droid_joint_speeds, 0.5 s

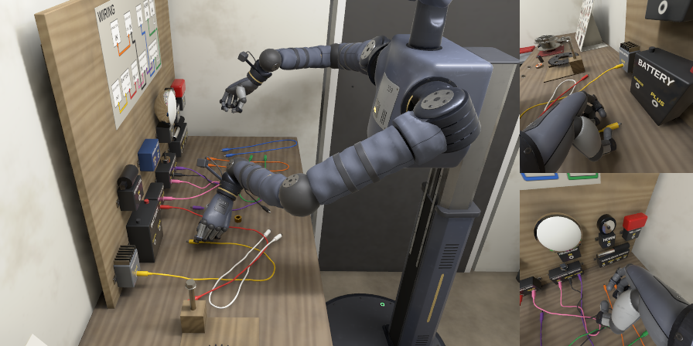R joints 30 75 -31 121 51 -68 100, 523 -340 234, 27 47 -84, 69 -70 -17, 10, tips 18 29 107, 18 65 108, 6 43 75, -10 40 66, -21 39 60. L joints 57 3 -90 65 20 -98 164, 608 53 27, 51 -4 -86, -8 -100 0, 10, tips 17 -29 106, 18 -65 108, 7 -43 74, -10 -40 66, -21 -39 60. Torso joints 753. Base. Camera 466 983 781, -3 -86 -51, -100 3 1

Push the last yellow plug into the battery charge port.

[0.01, 0.00, 0.00, 0.00, 0.00, -0.01, 0.00, 0.89, 0.000, 0.000, 0.000, 0.000, 0.000, 0.000, 0.000, 0.000, 0.000, 0.000, 0.000, 0.000, 0.000, 0.000, 0.000, -0.05, -0.07, -0.07, -0.22, 0.00, 0.17, 0.03, 0.89, 0.000, 0.000, 0.000, 0.000, 0.000, 0.000, 0.000, 0.000, 0.000, 0.000, 0.000, 0.000, 0.000, 0.000, 0.000, -0.002, 0.000, 0.000, 0.000]
